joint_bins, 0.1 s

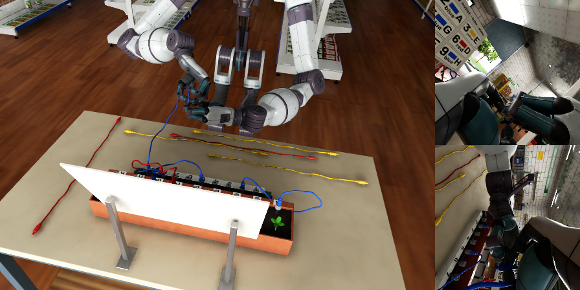R joints 43 39 -41 121 25 -51 -36, 707 -87 245, 84 -14 -52, 21 98 7, 1, tips 23 39 133, 28 66 136, 9 56 80. L joints 40 21 -36 85 126 -37 -9, 698 -92 228, -26 -97 0, -94 25 -25, 12, tips 24 -36 133, 26 -82 135, 9 -54 92. Torso joints 552. Base. Camera 1590 176 861, -74 -13 -66, -20 98 4

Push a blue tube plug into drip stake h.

131 126 129 124 130 126 129 0 128 128 128 128 128 128 128 128 128 128 128 129 127 129 126 127 26 128 128 128 128 128 128 128 128 129 128 128 128 128
